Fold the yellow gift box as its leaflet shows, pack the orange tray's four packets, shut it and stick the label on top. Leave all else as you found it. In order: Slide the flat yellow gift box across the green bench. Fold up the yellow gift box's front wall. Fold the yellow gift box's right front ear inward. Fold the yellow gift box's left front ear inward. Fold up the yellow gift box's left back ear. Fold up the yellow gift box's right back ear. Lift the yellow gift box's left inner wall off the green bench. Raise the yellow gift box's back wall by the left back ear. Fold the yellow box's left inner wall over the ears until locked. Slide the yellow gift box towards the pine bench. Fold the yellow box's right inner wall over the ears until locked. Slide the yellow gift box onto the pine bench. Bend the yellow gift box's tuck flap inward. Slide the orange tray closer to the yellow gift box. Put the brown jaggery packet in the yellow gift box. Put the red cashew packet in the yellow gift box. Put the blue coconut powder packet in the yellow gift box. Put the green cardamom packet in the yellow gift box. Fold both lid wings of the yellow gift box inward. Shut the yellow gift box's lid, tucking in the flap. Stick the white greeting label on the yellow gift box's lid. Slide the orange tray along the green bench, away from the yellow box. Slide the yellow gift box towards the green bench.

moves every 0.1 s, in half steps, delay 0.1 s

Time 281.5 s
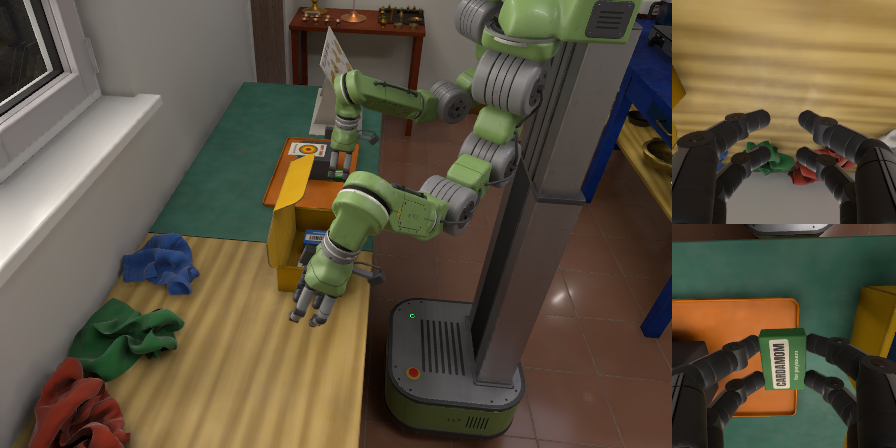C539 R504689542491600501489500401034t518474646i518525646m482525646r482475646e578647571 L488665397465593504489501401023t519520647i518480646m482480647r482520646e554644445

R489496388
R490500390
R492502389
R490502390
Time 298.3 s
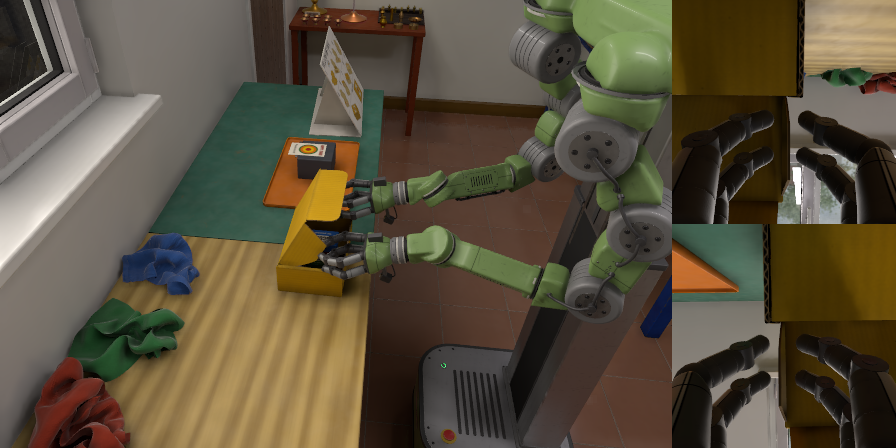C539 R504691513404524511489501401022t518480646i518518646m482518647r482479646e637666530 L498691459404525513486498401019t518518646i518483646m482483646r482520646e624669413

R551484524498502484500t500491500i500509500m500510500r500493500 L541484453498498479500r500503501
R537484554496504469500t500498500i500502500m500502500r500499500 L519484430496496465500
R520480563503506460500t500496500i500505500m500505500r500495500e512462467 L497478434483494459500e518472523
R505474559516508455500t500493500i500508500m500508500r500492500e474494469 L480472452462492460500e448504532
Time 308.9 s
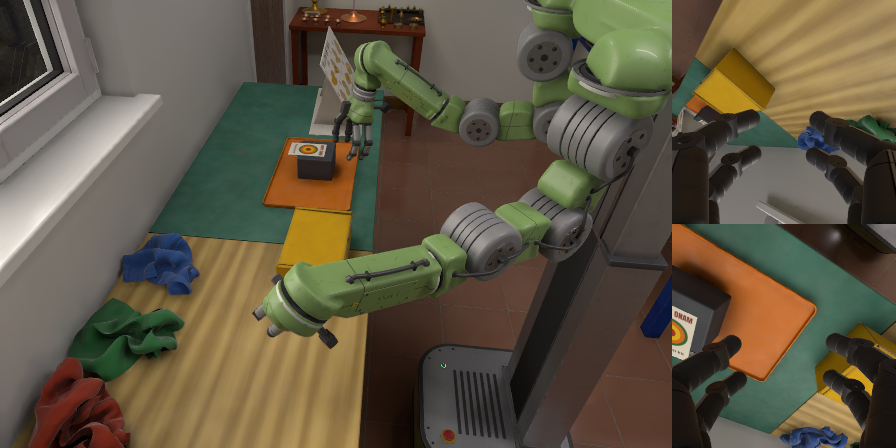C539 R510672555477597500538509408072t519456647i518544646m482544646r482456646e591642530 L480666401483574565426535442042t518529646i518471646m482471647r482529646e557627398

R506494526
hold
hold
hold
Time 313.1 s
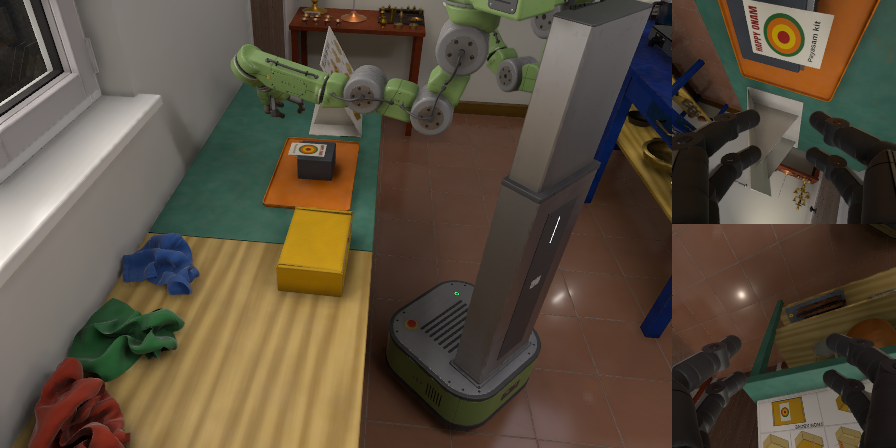C539 R602671690485597519455510412072t519456647i518544646m482544646r482456646e639643613 L466667599534574558407535511042t518529646i518471646m482471647r482529646e520627542

L476584501499498487500
L475578498498498488500
L486548498499498493500
hold
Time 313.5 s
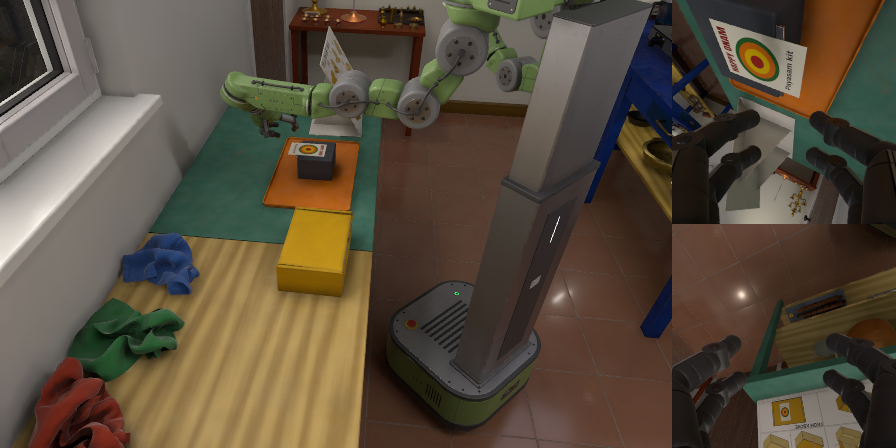C539 R601671690485597519455510412072t519456647i518544646m482544646r482456646e639643613 L461684599542571557411544510042t518529646i518471646m482471647r482529646e511631544

hold
L505496498
hold
hold
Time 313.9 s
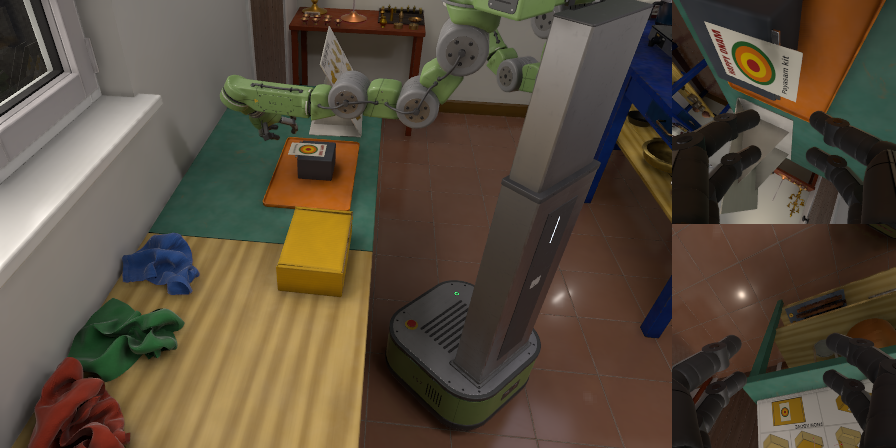C539 R602671689485597519454510412072t519456647i518544646m482544646r482456646e639643613 L461684598541571558411544510042t518529646i518471646m482471647r482529646e510631544

L500500500
L498500499
hold
hold
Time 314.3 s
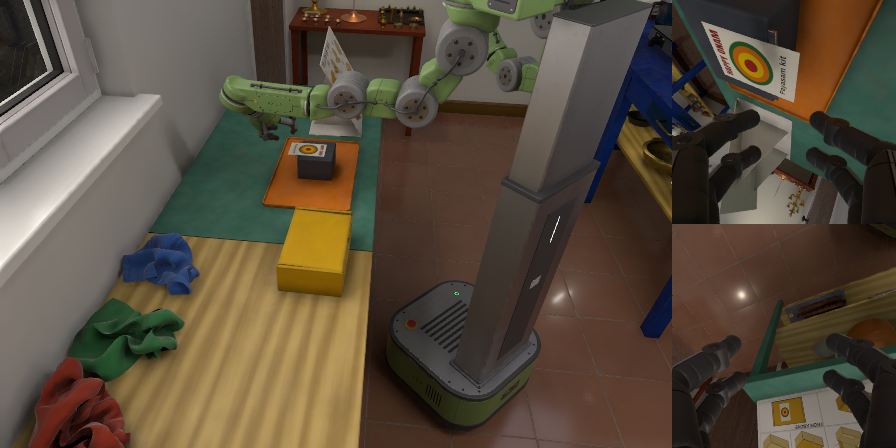C539 R601671690485597519455510412072t519456647i518544646m482544646r482456646e639643613 L461685599541571558411544510042t518529646i518471646m482471647r482529646e510631544

hold
L512522503500500496500
L518548508499500493500
L521558511499500491500
L520552509499498493500
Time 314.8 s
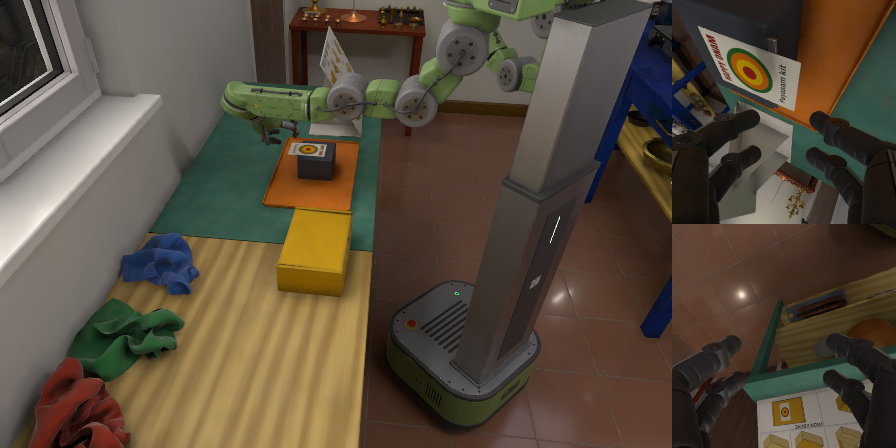C539 R602671690485597519454510412072t519456647i518544646m482544646r482456646e639643613 L463690599543570557412547510042t518529646i518471646m482471647r482529646e509633544

L524534504500498496500
L527510498
L528498496
L528498496t500498500i500502500m500503499r500498500
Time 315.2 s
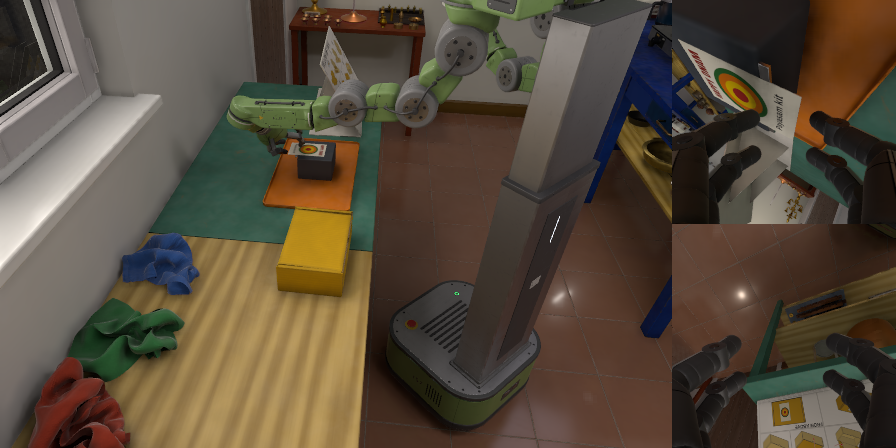C539 R601671690485597519455510412072t519456647i518544646m482544646r482456646e639643613 L467698600545568557414550509042t518529646i518471646m482471647r482529646e511638544

L518498499t500499500
L504496500t500495499i500508499m500508498r500493499
L498496499t500496500i500504500m500504500r500496500
L498496499t500496500i500504500m500503500r500496500
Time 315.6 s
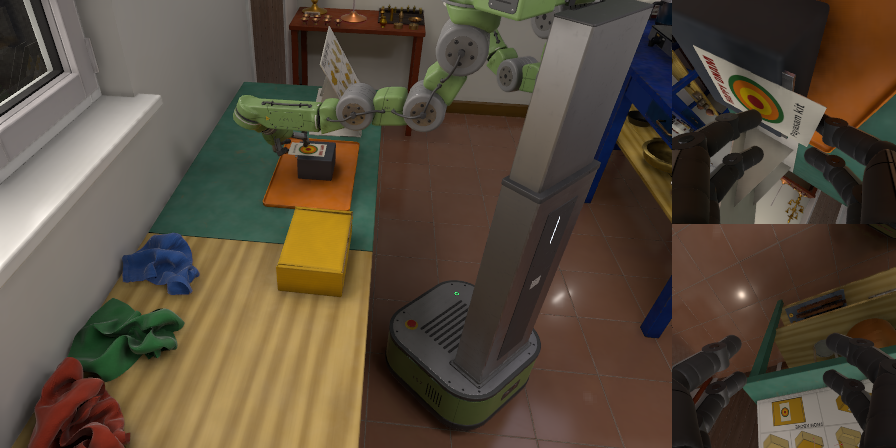C539 R602671690485597519454510412072t519456647i518544646m482544646r482456646e639643613 L470697600545568557414550509038t518527646i518474646m482475646r482527646e515639544

L498494499t500497501i500504501m500503501r500497501
L498494499t500496501r500496501
L498494499t500496500i500505500m500504500r500496500
Lt500495500i500506500m500504500r500495500
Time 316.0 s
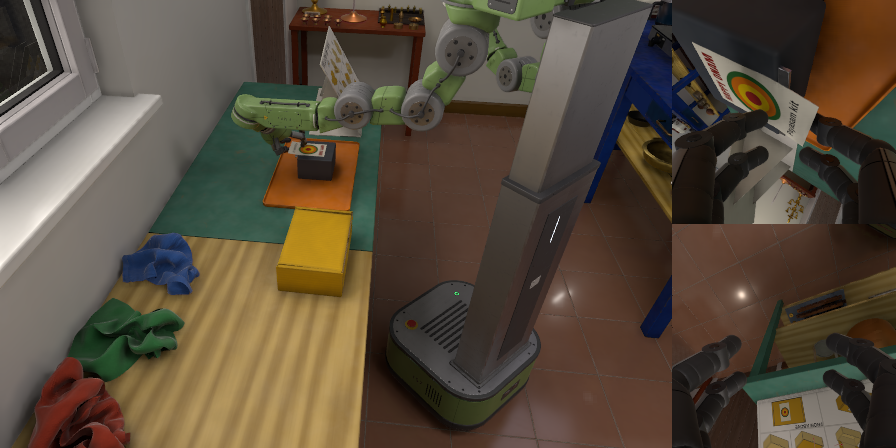C539 R602671690485597519455510412072t519456647i518544646m482544646r482456646e639643613 L469697600545568557414550509027t518522647i518479647m482479646r482522647e514638544

L500496500t500494500i500505500m500504500r500495500
L498496499i500505500m500504500r500495500
L498494499t500495500i500504500m500504500r500495500
Lt500494500i500506500m500504500r500495500
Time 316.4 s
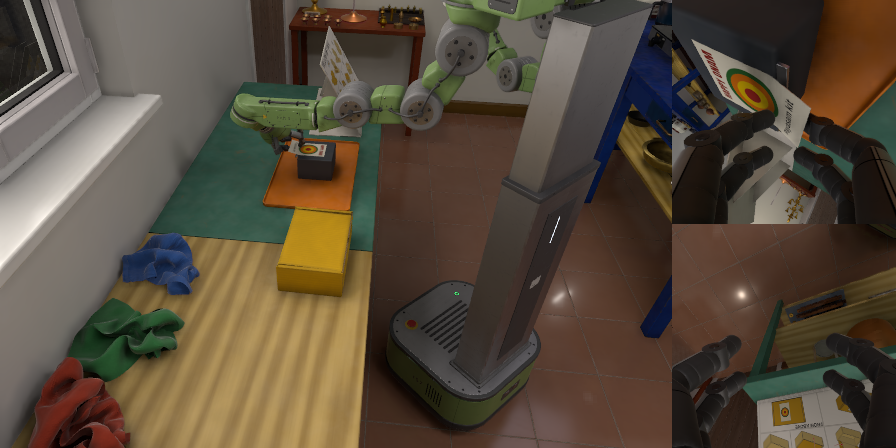C539 R602671690485597519455510412072t519456647i518544646m482544646r482456646e639643613 L469696600545568557414550509015t518516647i518485647m482483646r482516647e513638544

L500496500i500505500m500504500r500495500
L498496499t500495500i500506500m500504500r500495500
L498494499t500495500i500506500m500504500r500495500
Lt500494500i500503500m500504501r500495500
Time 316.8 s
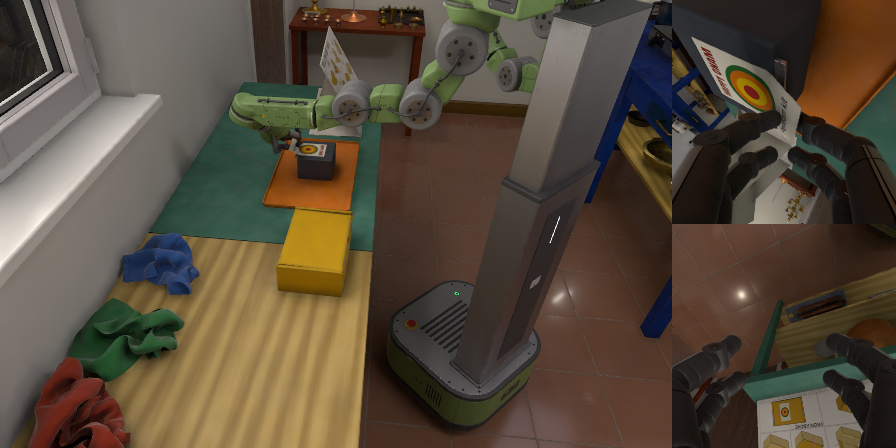C539 R602671690485597519455510412072t519456647i518544646m482544646r482456646e639643613 L468695600545568557414550509003t518510647i518490647m482488646r482511647e512637544

L500496500t500500499i500501499m500504500r500494500
Lt500501499m500505500
Lt500496499i500507498m500503499r500498499
Lt500492497i500511496m500507496r500493496
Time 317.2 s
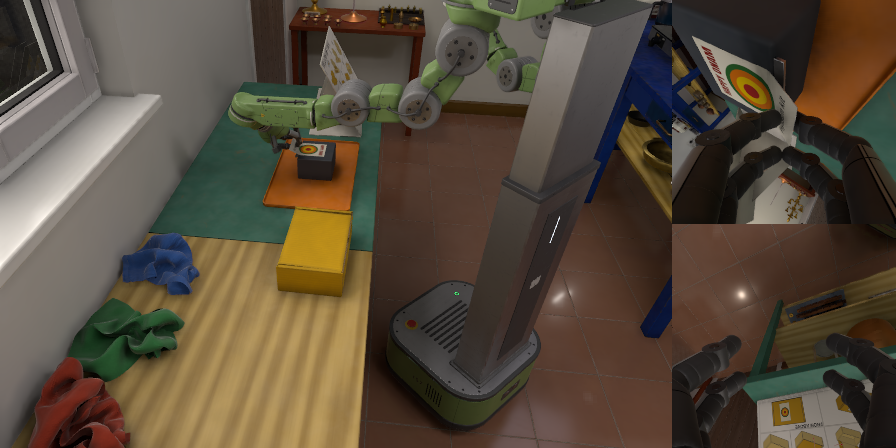C539 R602671690485597519454510412072t519456647i518544646m482544646r482456646e639643613 L468695600546568557414550509002t519508647i518490647m482491647r482506647e512637544

L501496498t500489496i500516494m500512494r500489494
L503490499t500489495i500518492m500512494r500487493
L503482499t500490496r500488494
L505468498501500503500
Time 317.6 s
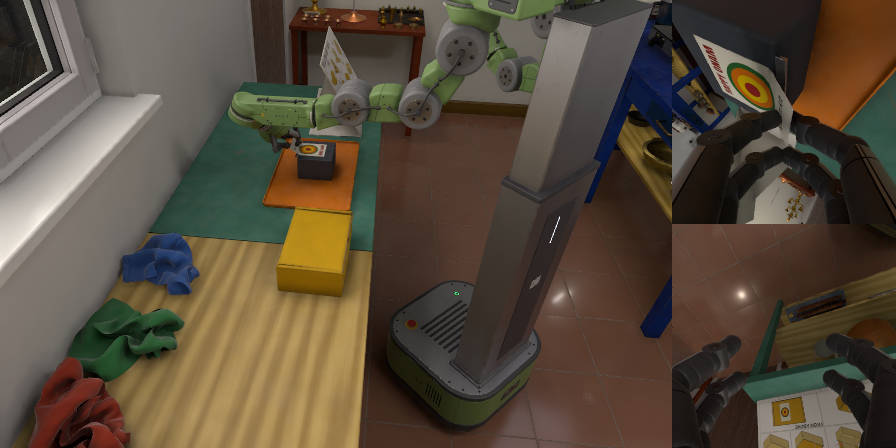C539 R602671690485597519454510412072t519456647i518544646m482544646r482456646e639643613 L468694600545568557414550509000t519505646i518491648m482493646r482505646e512637544

L507456499500500506500t500492496e517496496
L512440498501502509500
L519426497502502512500
L520420498502500512500
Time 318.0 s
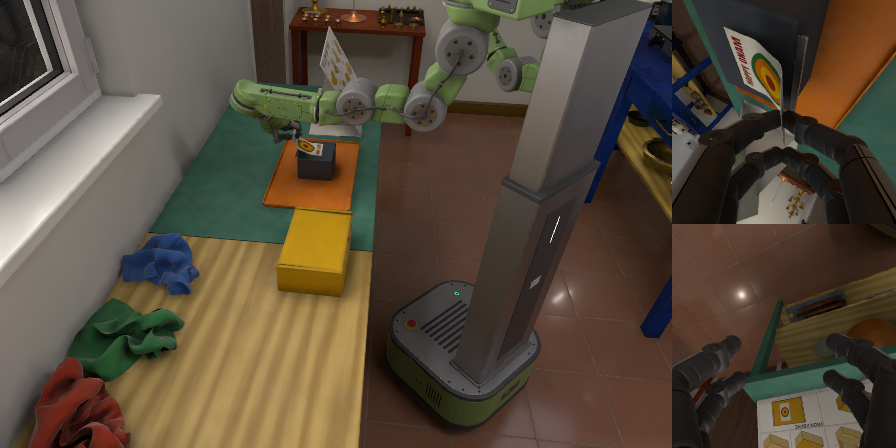C539 R601671690485597519455510412072t519456647i518544646m482544646r482456646e639643613 L468686600543570557412546509000t519504646i518493647m482493646r482504646e516635544

L520424500501496509500
L516448504491480501500
L511474509480462490500
L509490515475450483500
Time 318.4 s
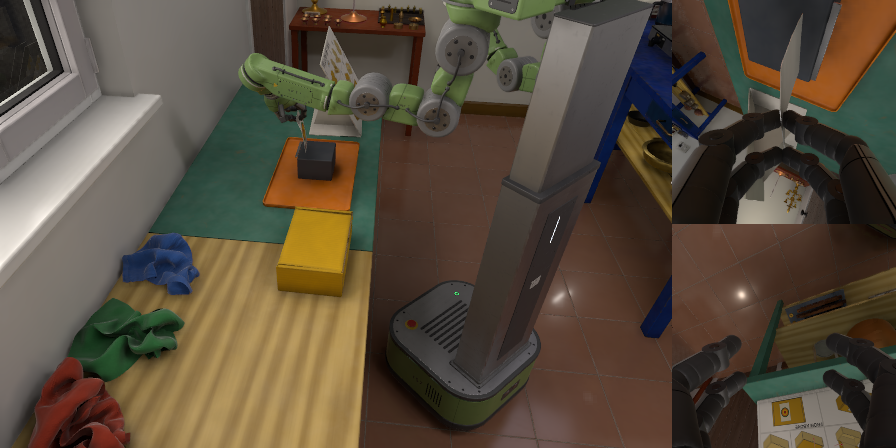C539 R602671690485597519454510412072t519456647i518544646m482544646r482456646e639643613 L472671600534574558409541502000t519504646i518493647m482493646r482504646e524631542

L508494516474444480500
L511496515472442479500
L511496515471442481500e526500511
L510496517471442481500e520504515
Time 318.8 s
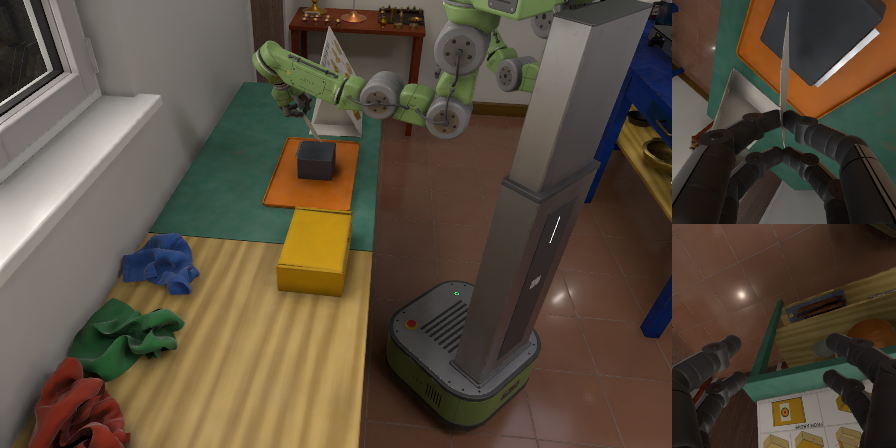C539 R602671690485597519455510412072t519456647i518544646m482544646r482456646e639643613 L473670604522581554423549458000t519504646i518493647m482493646r482504646e531630543

L510496517473440482500
L508496516478438484500
L509496515485436489500
L511496515489434491500
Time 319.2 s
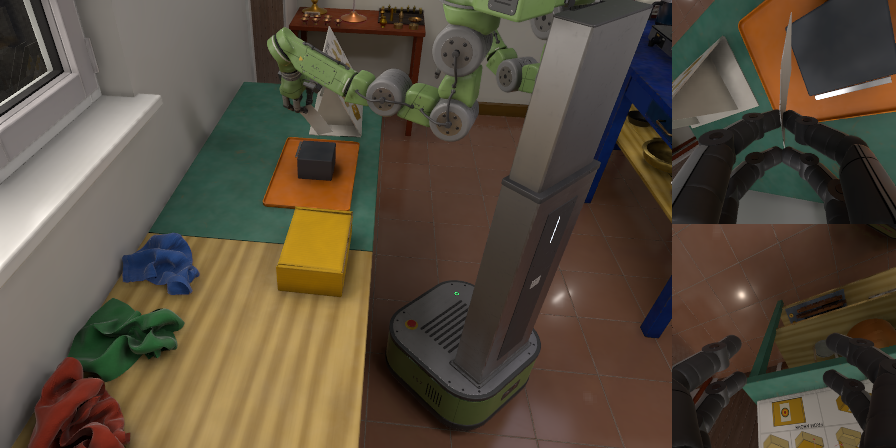C539 R602671690485597519454510412072t519456647i518544646m482544646r482456646e639643613 L474670607510589544458544421000t519504646i518493647m482493646r482504646e535630546

L511496515490432494500
L511496515490432494500
L510496517490434492500
L508496516490434492500
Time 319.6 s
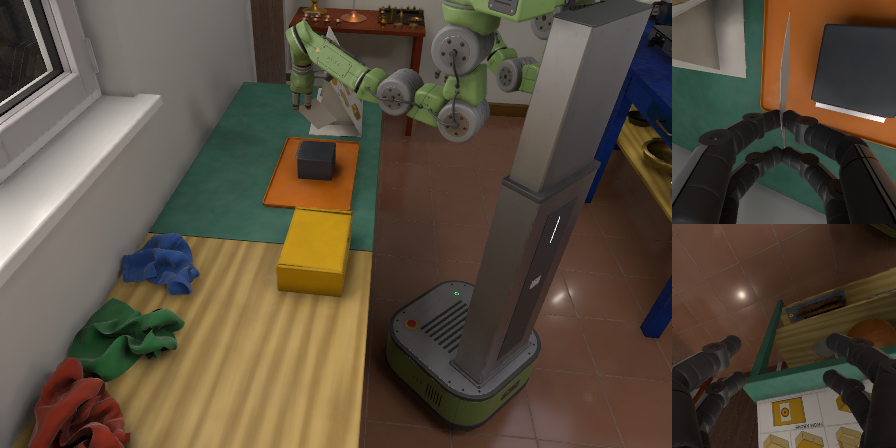C539 R602671690485597519454510412072t519456647i518544646m482544646r482456646e639643613 L476669611495592538504538408000t519504646i518493647m482493646r482504646e542630547

L515498517491436496500
L551500519496448514500
L591500521501464533500
L616498518503470545500
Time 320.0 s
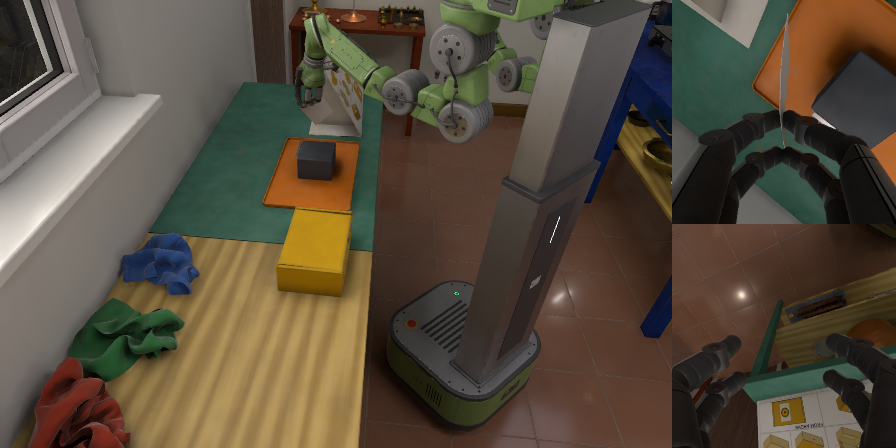C539 R601671690485597519455510412072t519456647i518544646m482544646r482456646e639643613 L480669615479594527544534417000t519504646i518493647m482493646r482504646e548633549

L620496520504472547500
L617500521504472547500
L612504523505472545500
L611504525505472545500
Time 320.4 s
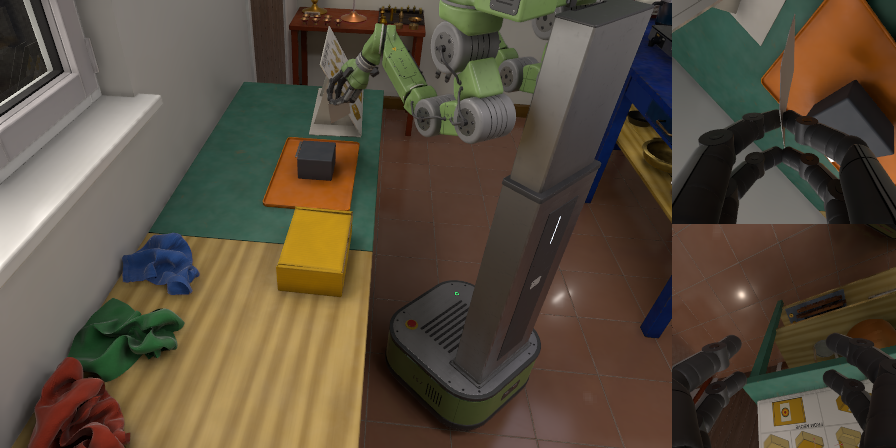C539 R602671689484597519454510412072t519456647i518544646m482544646r482456646e639643613 L505668619444580521547551428000t519504646i518493647m482493646r482504646e567643539

L607502523503472545500
L572500515503482529500
L529498503502492512500
Lt500494497i500514493m500510495r500491495
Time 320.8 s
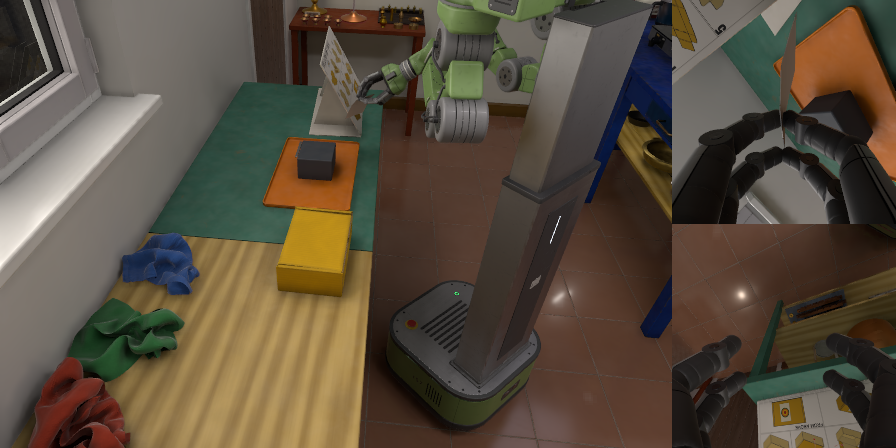C539 R602671690485597519455510412072t519456647i518544646m482544646r482456646e638643613 L524668624420559510541567438000t519504646i518493647m482493646r482504646e572646541

Lt500497499i500510496m500506498r500495498
Lt500498499i500509496m500504498r500496498
hold
Lt500497499
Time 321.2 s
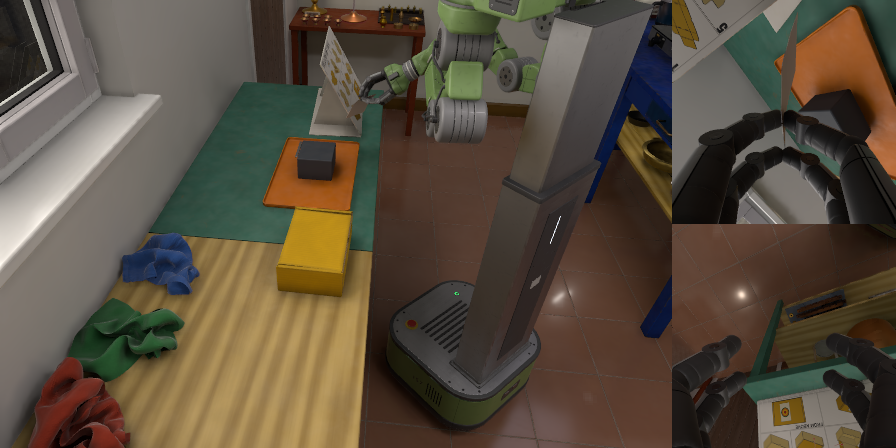C539 R602671690485597519454510412072t519456647i518544646m482544646r482456646e639643613 L525668624419558509541567438000t519505646i518493647m482493646r482505646e572646542

L499498497i500508496
hold
hold
hold
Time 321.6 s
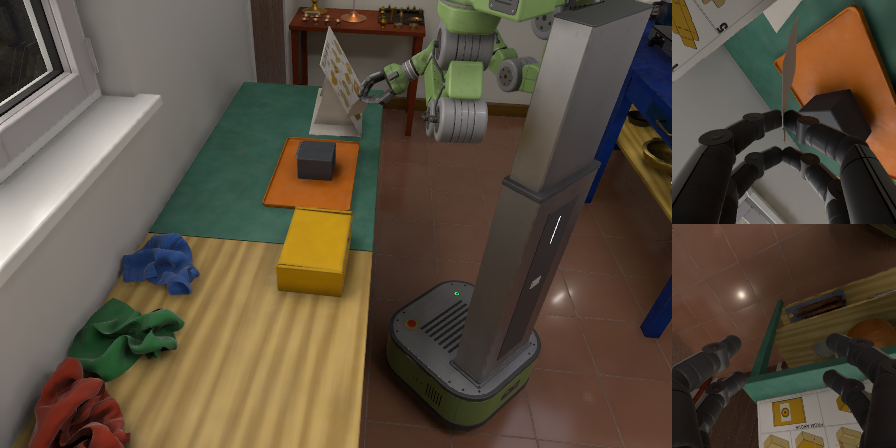C539 R602671690485597519454510412072t519456647i518544646m482544646r482456646e639643613 L525668624419558510541567438000t519505647i518493647m482493646r482505646e572646542

B500501502
B498503509
L499500497 B495507521
B492512533
B489516544
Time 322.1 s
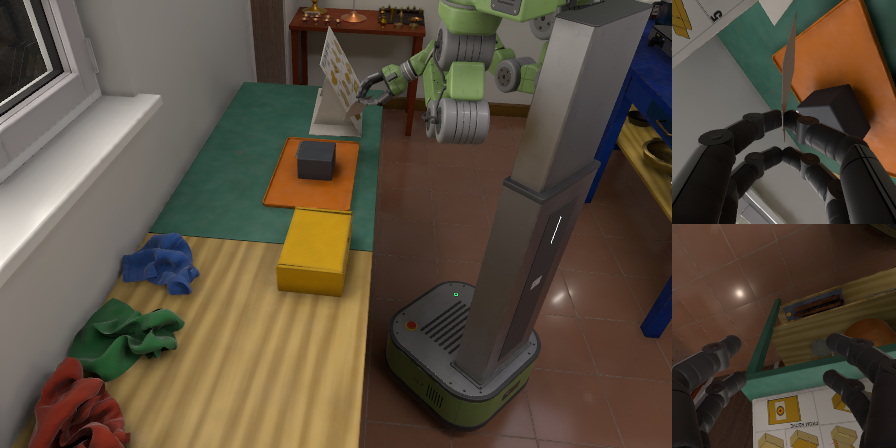C539 R597672688484597518457510410072t519456647i518544646m482544646r482456646e636643612 L522668620419558507543567439000t519505647i518493647m482493646r482505646e571646539

B487518553
B484521562
B483523568
B481525574
